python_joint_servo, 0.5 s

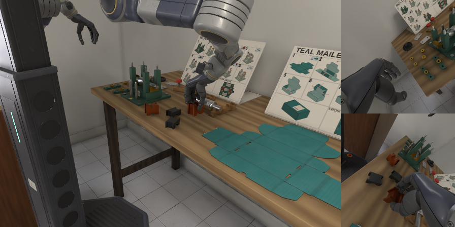R joints 93 83 -116 103 117 -56 -85, 317 -303 74, 0 0 -100, 18 98 0, 28, tips 16 25 125, 21 68 126, 4 68 126, -13 68 122, -28 64 109. L joints 90 53 -51 115 74 -100 -15, 372 374 244, 0 0 -100, -94 34 0, 44, tips 15 -17 124, 21 -76 126, 4 -77 126, -13 -77 122, -28 -79 109. Torso joints 585. Base. Camera -405 -717 411, 74 54 -41, 59 -81 0
right.servo_j([1.621, 1.446, -2.029, 1.806, 2.034, -0.980, -1.480])
right.gripper.move(0.028)
right.move_thumb(0.016, 0.025, 0.125)
right.move_index(0.021, 0.068, 0.126)
right.move_middle(0.004, 0.068, 0.126)
right.move_ring(-0.013, 0.068, 0.122)
right.move_little(-0.028, 0.064, 0.109)
left.servo_j([1.575, 0.918, -0.897, 2.001, 1.287, -1.738, -0.264])
left.gripper.move(0.044)
left.move_thumb(0.015, -0.017, 0.124)
left.move_index(0.021, -0.076, 0.126)
left.move_middle(0.004, -0.077, 0.126)
left.move_ring(-0.013, -0.077, 0.122)
left.move_little(-0.028, -0.079, 0.109)
torso.move(0.585)
base.move(0.000, 0.000, 0.000)

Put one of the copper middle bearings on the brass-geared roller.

right.servo_j([1.371, 1.584, -1.913, 1.998, 2.014, -0.832, -1.047])
right.gripper.move(0.013)
right.move_thumb(0.017, 0.051, 0.116)
right.move_index(0.021, 0.053, 0.121)
right.move_middle(0.005, 0.060, 0.123)
right.move_ring(-0.013, 0.065, 0.121)
left.servo_j([1.579, 0.911, -0.901, 2.002, 1.283, -1.736, -0.269])
left.gripper.move(0.045)
left.move_middle(0.004, -0.076, 0.126)
torso.move(0.587)
